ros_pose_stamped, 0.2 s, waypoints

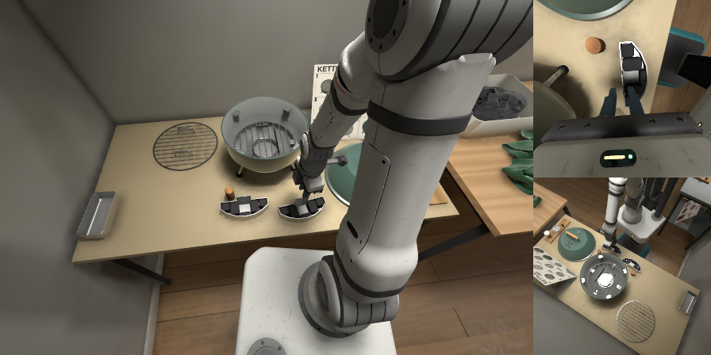R 364 55 852, 1 0 -100, -95 -32 -1, 20. Camera -7 154 1490, 54 3 -84, 6 -100 0
pose: {position: {x: 0.3642, y: 0.0549, z: 0.8518}, orientation: {x: -0.813, y: 0.583, z: -0.003, w: 0.002}}
gripper: {position: 0.0200}

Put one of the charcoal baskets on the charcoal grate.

pose: {position: {x: 0.3623, y: 0.0548, z: 0.8247}, orientation: {x: -0.813, y: 0.583, z: -0.002, w: 0.001}}
